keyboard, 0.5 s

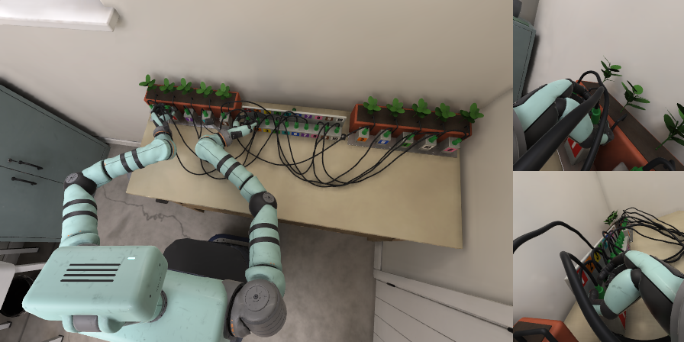R -119 865 467, 27 34 90, 96 -8 -26, 9, tips 14 24 90, 14 55 91, 5 36 62. L -433 851 522, 41 27 87, 90 2 -43, 10, tips 14 -23 91, 15 -55 91, 5 -36 62. Base. Camera 940, -10 96 28, 99 10 0

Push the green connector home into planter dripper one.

L> a2 f5 w2 x1 index 0 -1 0
